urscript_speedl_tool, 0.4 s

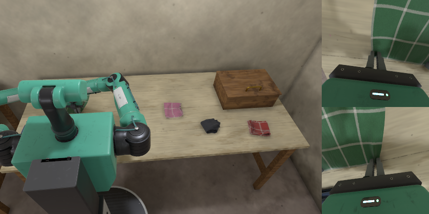R -527 1156 991, 0 100 0, 100 0 4, 8. L -717 1156 988, 0 100 0, 100 0 5, 8. Base. Camera 1169, 3 74 67, 100 -3 0

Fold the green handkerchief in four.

speedl(in_tool([0.001, -0.003, 0.000, 0.00, 0.00, 0.00]), a=5) # right
rq_move(234) # right
speedl(in_tool([0.001, 0.003, 0.000, 0.00, 0.00, -0.01]), a=5) # left
rq_move(234) # left
set_base([0.000, 0.000, 0.000])
